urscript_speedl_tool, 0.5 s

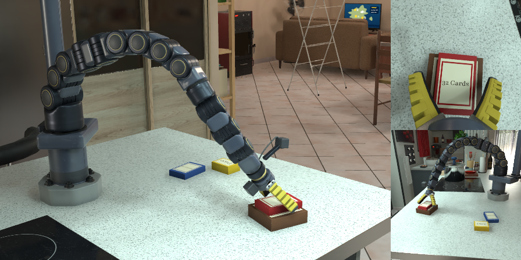R 182 507 1195, 54 80 26, 44 -1 -90, 78. Camera 1455, -1 27 96, 100 3 0

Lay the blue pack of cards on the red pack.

speedl(in_tool([0.104, -0.077, -0.054, 0.06, -0.10, -0.09]), a=5)
rq_move(0)
